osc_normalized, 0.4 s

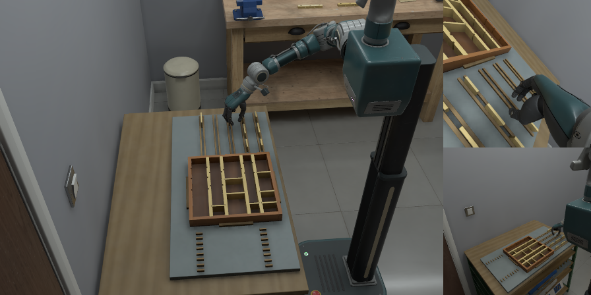R 444 -331 908, 2 3 -100, 94 34 3, 22, tips 15 28 125, 24 66 126, 6 65 125, -10 40 66, -22 39 59. Base. Camera 574 1251 2147, -3 -75 -66, -100 6 -2

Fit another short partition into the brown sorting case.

[0.135, -0.458, -0.089, -0.015, 0.013, -0.461, 0.54, 0.000, 0.000, 0.000, 0.000, 0.000, 0.000, 0.000, 0.000, 0.000, 0.000, 0.000, 0.000, 0.000, 0.000, 0.000, 0.000, 0.000, 0.000]
